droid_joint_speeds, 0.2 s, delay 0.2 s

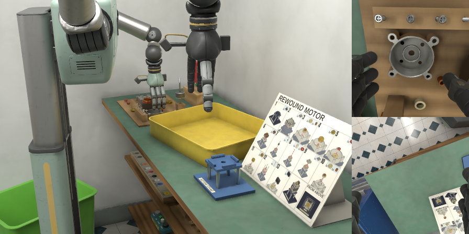R joints 7 133 -14 105 -73 40 13, 362 -559 1227, 0 0 -100, 0 100 0, 126, tips 0 -75 145, 23 74 147, 0 74 147, -23 74 147. L joints 95 105 -122 116 -66 -12 22, 262 527 880, 0 0 -100, -23 97 0, 85, tips 0 53 145, 23 -50 147, 0 -50 147, -23 -50 147. Torso joints 814. Base. Camera 244 -1580 1528, 5 94 -32, 100 -6 -3

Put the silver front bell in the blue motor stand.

[0.01, 0.00, 0.00, 0.00, 0.00, 0.00, 0.00, 0.00, 0.000, 0.000, 0.000, 0.000, 0.000, 0.000, 0.000, 0.000, 0.000, 0.000, 0.000, 0.000, -0.04, 0.09, -0.01, 0.05, 0.04, -0.04, -0.05, 0.32, 0.000, 0.000, 0.000, 0.000, 0.000, 0.000, 0.000, 0.000, 0.000, 0.000, 0.000, 0.000, 0.000, 0.000, 0.000, 0.00]
